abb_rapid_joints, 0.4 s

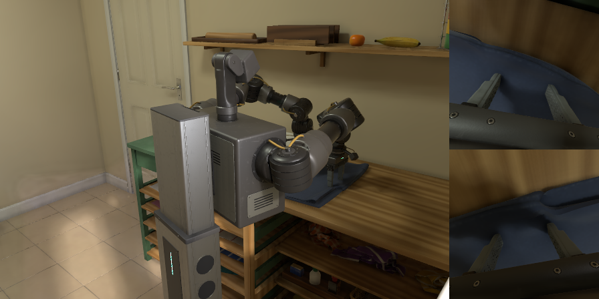R joints 101 -15 -123 52 -67 30 58, 603 26 18, 0 0 -100, -98 -21 0, 76. L joints 105 20 -119 90 -66 14 81, 569 191 18, 0 0 -100, 98 21 0, 76. Torso joints 618. Base. Camera -599 -950 704, 52 78 -34, 82 -57 -4
T_ROB_R: MoveAbsJ [101.2,-14.9,-123.0,52.3,-66.8,29.9,58.3], vmax, fine, tool0;
T_ROB_R: g_MoveTo 75.5;
T_ROB_L: MoveAbsJ [105.2,20.1,-119.3,90.1,-65.7,14.2,81.4], vmax, fine, tool0;
T_ROB_L: g_MoveTo 75.8;
Set_torso [618.3];
Set_base [0.0,0.0,0.0];

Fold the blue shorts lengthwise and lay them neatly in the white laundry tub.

T_ROB_R: MoveAbsJ [100.5,-15.2,-123.4,51.5,-66.4,29.9,58.0], vmax, fine, tool0;
T_ROB_L: MoveAbsJ [104.6,20.0,-119.5,89.6,-65.5,14.0,81.0], vmax, fine, tool0;
